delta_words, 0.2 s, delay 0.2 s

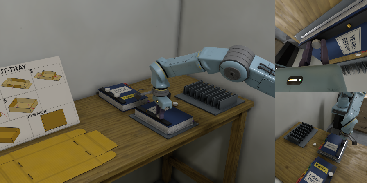R 106 662 1262, 0 100 0, -36 0 93, 23. Base. Camera 1531, 1 41 91, 100 -3 0

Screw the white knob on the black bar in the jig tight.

R right 10 down 1 away 1 cw 50 close 7 B500500500
